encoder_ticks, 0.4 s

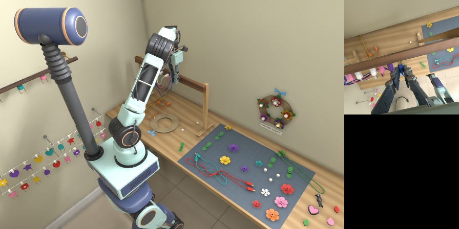R joints 11 34 49 86 -26 71 40, 517 201 349, 0 1 -100, 3 -100 -1, 14. Torso joints 407. Base. Camera -315 -697 1123, 50 57 -65, 71 -70 -7
2176,2434,2610,3032,1749,2860,2505,14,407,0,0,2048

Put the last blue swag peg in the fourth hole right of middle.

2167,2447,2604,3011,1743,2867,2500,0,407,0,0,2048
